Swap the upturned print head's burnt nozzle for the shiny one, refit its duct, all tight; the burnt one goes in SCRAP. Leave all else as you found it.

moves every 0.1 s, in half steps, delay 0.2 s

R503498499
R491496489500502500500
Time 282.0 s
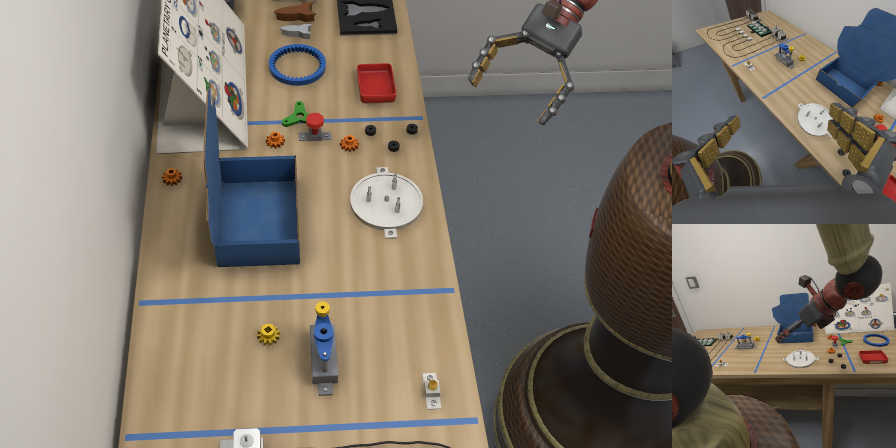C550 R580766538449563441419489558132e655638533

R474494470503504499500
R453494446503506499500
R437492425503508499484
R426492415501508498500
R420490413498508495471
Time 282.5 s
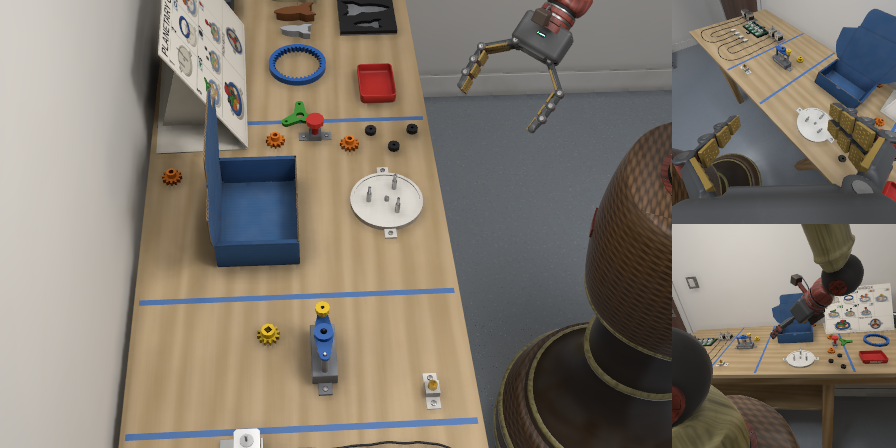C550 R571766528448564444421489561129e654637527

R419492415496508494500
R419492415494506494471
R419492415494506494500
R419494415492506491473
R419498415493506489500
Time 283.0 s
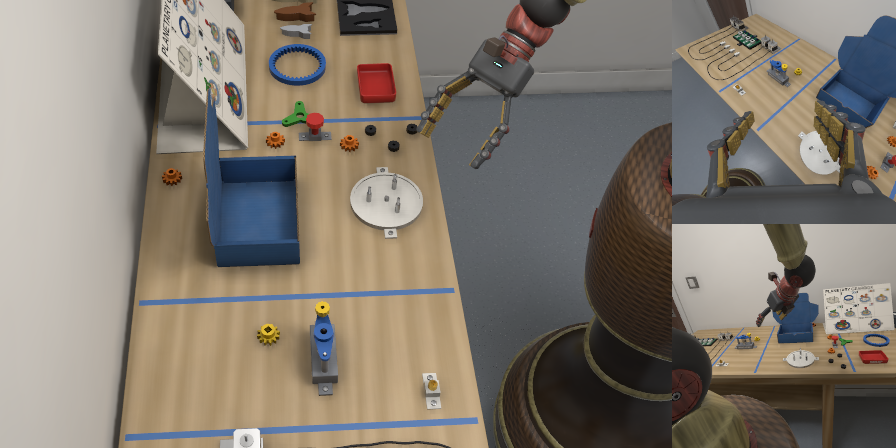C550 R551765507449566445424495565092e649637522

R419500417494504487474
R419504417499506485500
R419508417503506480473
R421512418508508475500
R422516420514510471500
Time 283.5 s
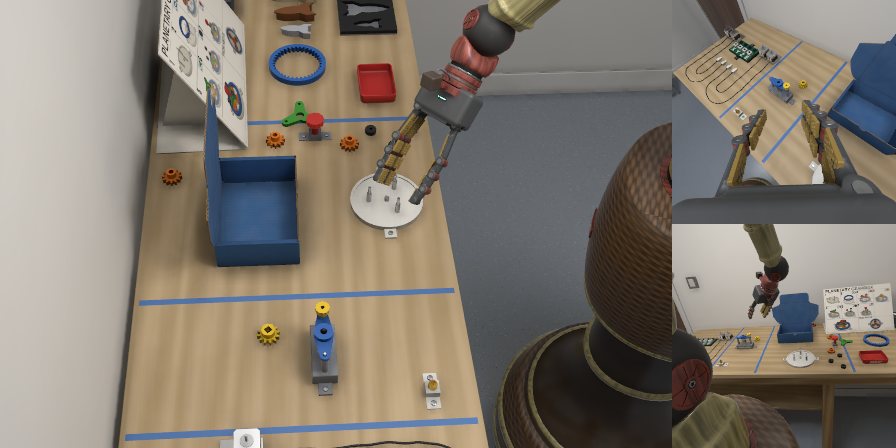C550 R528767482456572446428508569049e630641514

R430522427519510470500
R439524437523510470500
R447526444527512471500
R452530450532512469500
R455538453536512468500
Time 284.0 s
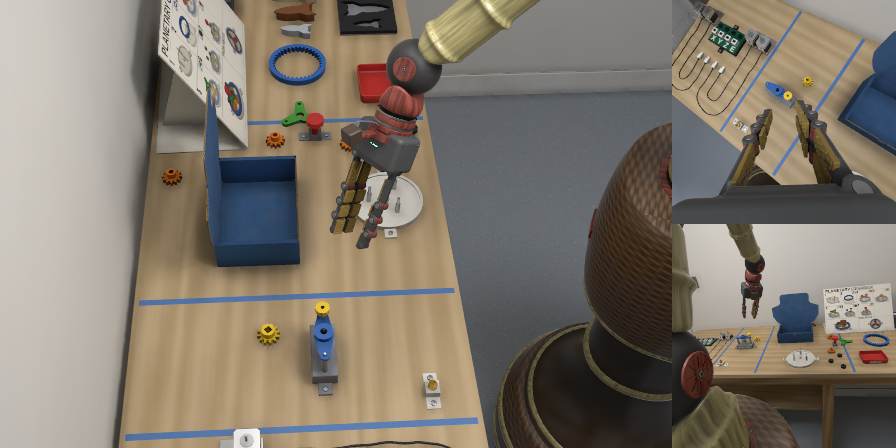C550 R510773464475590464437513577038e611647502

R459546458540514469500
R466550465540514471500
R478552478530510481500
R491548490518506489500
R502528501
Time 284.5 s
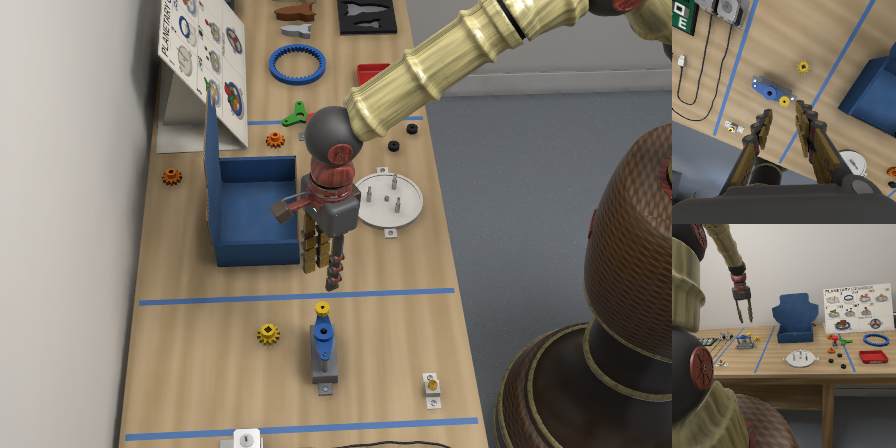C550 R500786453499600497448502585038e591668485

R505506504
R504496501
hold
hold
hold
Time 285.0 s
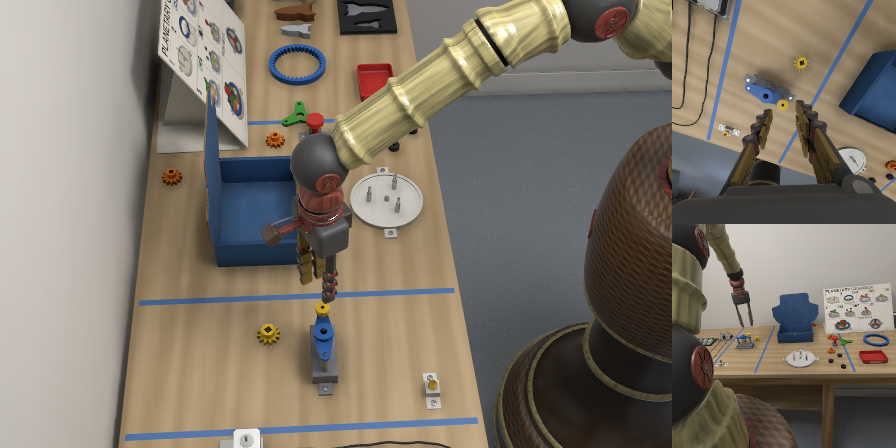C550 R500790453500600500449500586038e589671483

R503494503
hold
hold
R504496501
hold
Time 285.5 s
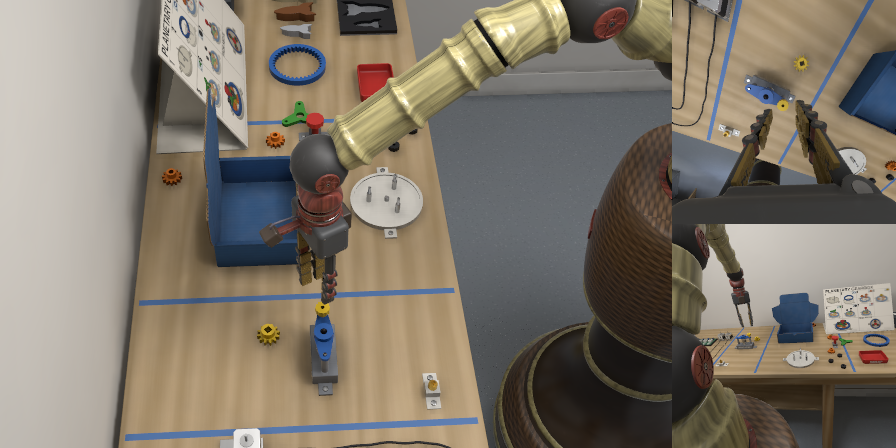C550 R500790453500600500449500586038e589671483

hold
R506516500
R506536500
R508554501
R506554500
R506548500
R506534502
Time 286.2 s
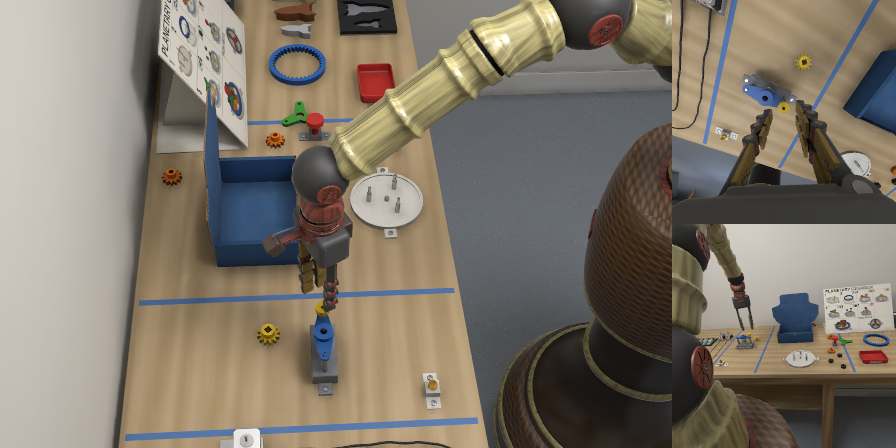C550 R500797453500600500449500586038e587674482

R504516501
hold
hold
R504494501500500500476
hold
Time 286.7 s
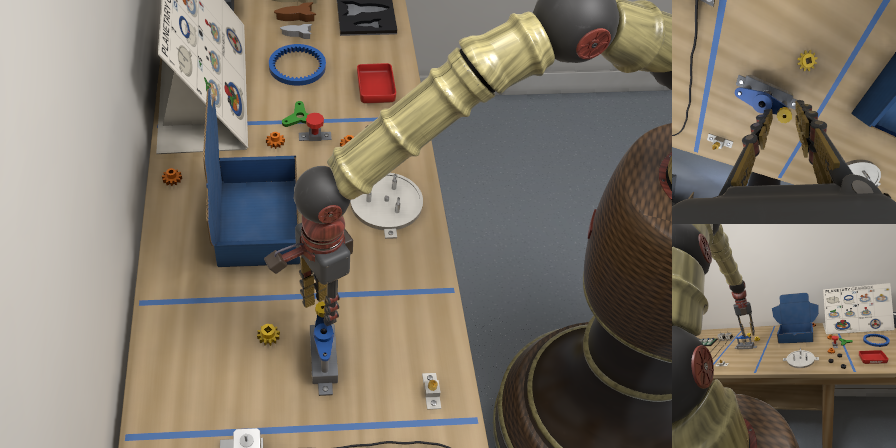C550 R501806453500600500449500586038e585678481

hold
hold
hold
hold
hold
hold
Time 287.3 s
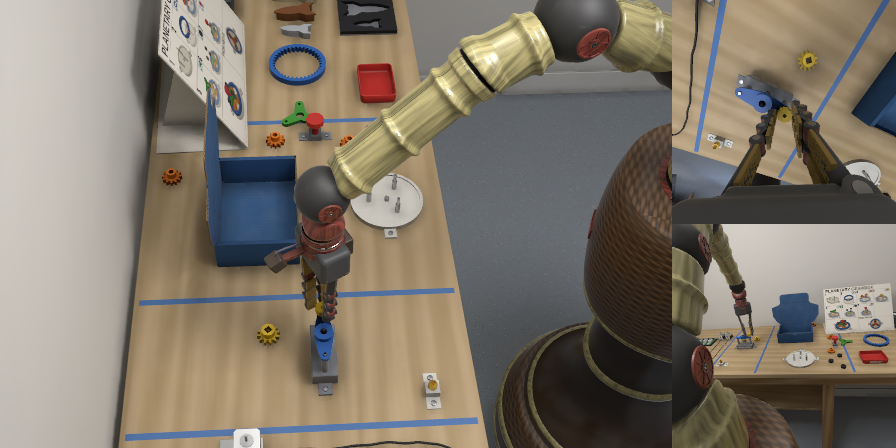C550 R501805453500600500449500586023e585678481

hold
hold
hold
hold
R502496501500456500500
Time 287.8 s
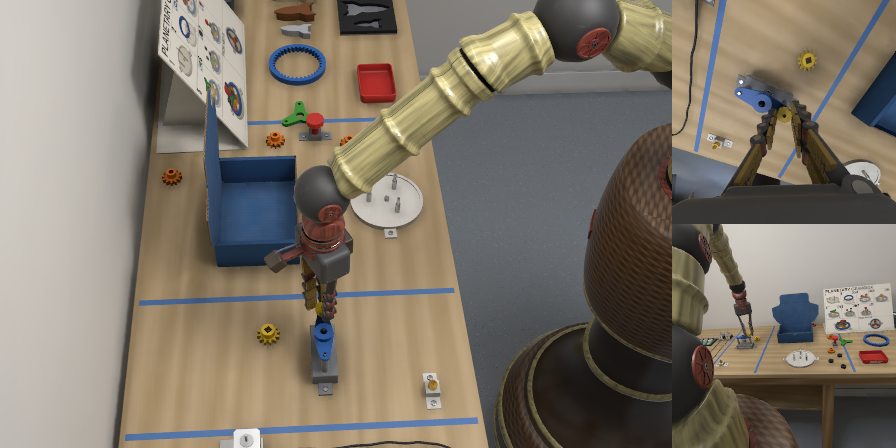C550 R501805453500600500449500586023e585678481

R502496501500410500500
R504496501500386500500
R504496501498386499500
R503496503498386499500
R503496503498386499500
